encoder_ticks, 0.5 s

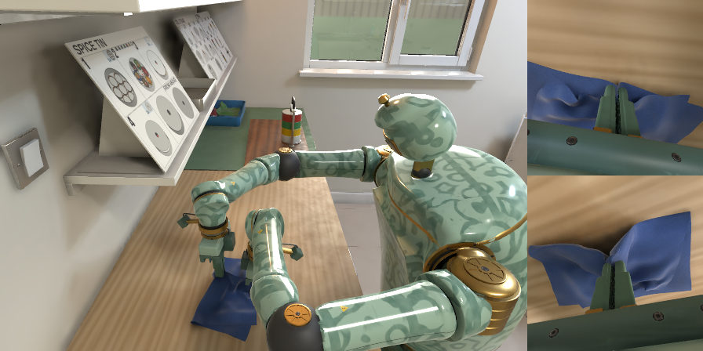R joints 109 -1 -86 59 -127 117 27, 603 25 62, -7 1 -100, -12 -99 0, 3. L joints 107 22 -92 106 115 -104 109, 509 42 14, 8 -2 -100, 14 99 -1, 2. Torso joints 151. Base. Camera 480 656 676, 3 -88 -47, -100 -4 2
3293,2042,1068,2716,607,3377,2361,3,3262,2293,997,3252,3361,863,3294,2,151,0,0,2048

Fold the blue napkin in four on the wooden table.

3300,2031,1066,2694,610,3380,2348,2,3295,2301,1004,3275,3396,856,3311,0,151,0,0,2048
